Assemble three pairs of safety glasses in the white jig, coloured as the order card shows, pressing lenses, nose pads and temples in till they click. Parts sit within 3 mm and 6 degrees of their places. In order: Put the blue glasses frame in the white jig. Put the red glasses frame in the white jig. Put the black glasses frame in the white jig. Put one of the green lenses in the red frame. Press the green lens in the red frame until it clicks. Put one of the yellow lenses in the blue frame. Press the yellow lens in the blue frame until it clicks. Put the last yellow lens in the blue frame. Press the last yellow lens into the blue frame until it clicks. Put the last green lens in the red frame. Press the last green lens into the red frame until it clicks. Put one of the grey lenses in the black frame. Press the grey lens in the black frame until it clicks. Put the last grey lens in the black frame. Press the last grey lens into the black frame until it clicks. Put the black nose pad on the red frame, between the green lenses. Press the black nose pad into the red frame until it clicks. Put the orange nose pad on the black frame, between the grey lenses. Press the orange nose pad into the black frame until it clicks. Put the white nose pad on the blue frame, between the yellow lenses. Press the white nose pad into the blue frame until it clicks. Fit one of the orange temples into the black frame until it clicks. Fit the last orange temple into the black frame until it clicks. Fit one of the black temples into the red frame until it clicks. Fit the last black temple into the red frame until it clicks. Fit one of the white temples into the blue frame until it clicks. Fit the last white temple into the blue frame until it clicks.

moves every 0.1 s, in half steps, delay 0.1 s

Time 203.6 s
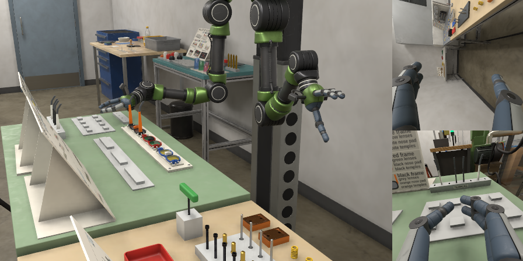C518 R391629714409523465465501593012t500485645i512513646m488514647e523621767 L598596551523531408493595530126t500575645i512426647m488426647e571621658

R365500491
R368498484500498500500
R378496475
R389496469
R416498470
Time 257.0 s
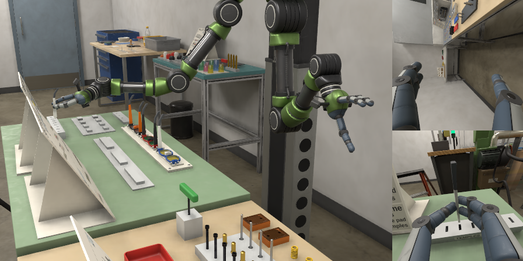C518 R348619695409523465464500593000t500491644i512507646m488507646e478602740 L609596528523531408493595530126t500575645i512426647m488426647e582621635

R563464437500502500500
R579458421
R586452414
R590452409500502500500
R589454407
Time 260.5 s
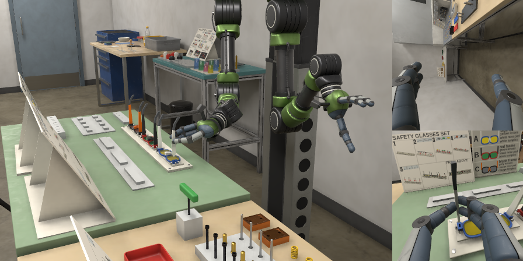C518 R482624584407526473472500596000t500491644i512507646m488507646e533611703 L609596528523531408492595530126t500575645i512426647m488426647e582621635

hold
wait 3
R501498504
R499498506
hold
hold
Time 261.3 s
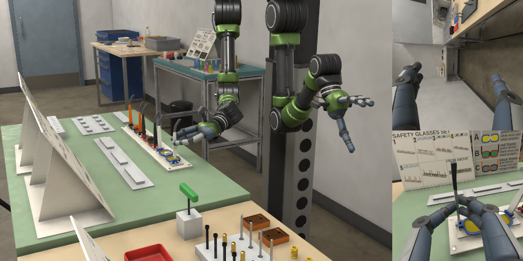C518 R482624584407526473472500596000t500491644i512507646m488507646e533611703 L609596528523531408492595530126t500575645i512426647m488426647e582621635

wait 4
R499502503t500523487m500477486
R499504503502498499500
R498510504502496499500
R499512506502496499500
R501512504
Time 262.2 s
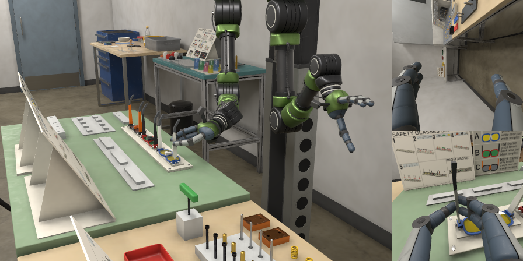C518 R482625584408527472470499596000t500491644i512506646m488507645e533612704 L609596528523531408492595530126t500575645i512426647m488426647e582621635

R501508504
R501504502
R501502502
hold
hold
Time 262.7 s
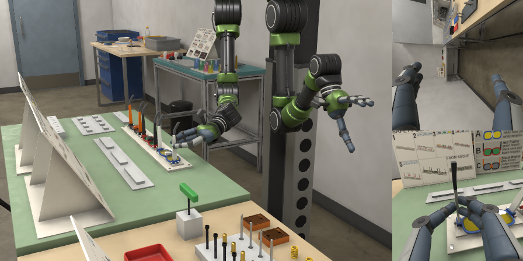C518 R482627585408527471470499595000t500491644i512506646m488507645e533612704 L609596528523531408492595530126t500575645i512426647m488426647e582621635

hold
R501502504
R501504504
R501510504
R499514503
R499516503
R499518503
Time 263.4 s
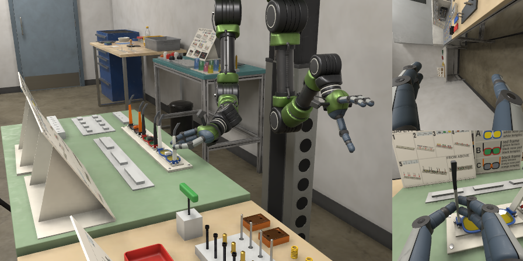C518 R482628585408526471470499595000t500491644i512506646m488507645e533612704 L609596528523531408492595530126t500575645i512426647m488426647e582621635

R499518503
hold
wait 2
R501512504t500518492i500481490m500482491
R501508504t500506497i500493497m500494497
R501504504t500499500i500501500m500501500
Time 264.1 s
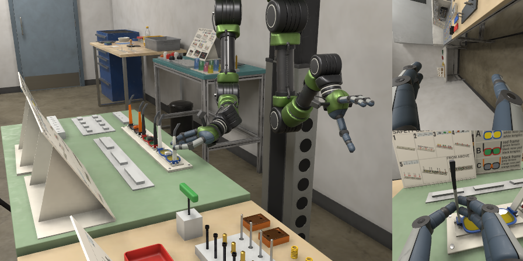C518 R482628584408526471470499595000t500491644i512506646m488507646e533612704 L609596528523531408492595530126t500575645i512426647m488426647e582621635

R498500504t500498500i500502500m500502500
R499498503t500497500i500503500m500503500
hold
Ri500502500
Ri500504500m500503500
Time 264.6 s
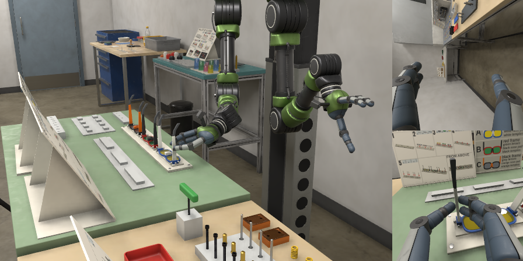C518 R481628584408527471470499595006t500487644i512510646m488511646e533612704 L609596528523531408492595530126t500575645i512426647m488426647e582621635

Rt500499501i500504500
Rt500498501m500503500
R503498505t500498501i500502500m500502501
R509496506
R521492510
